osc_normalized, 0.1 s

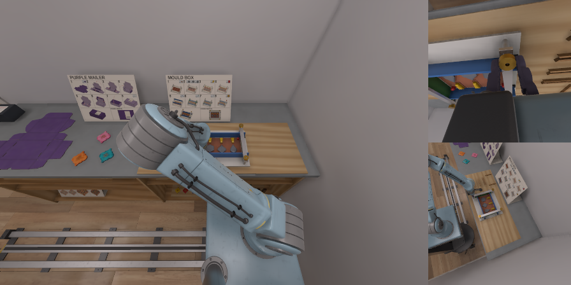R 392 248 93, 0 0 -100, -10 100 0, 25. Base. Head 0 54. Camera 13 184 741, 59 0 -81, 0 -100 0

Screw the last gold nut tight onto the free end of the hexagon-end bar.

[-0.004, 0.001, 0.000, 0.001, 0.001, -0.194, 0.55, 0.000, 0.000, 0.000, 0.000, 0.000]
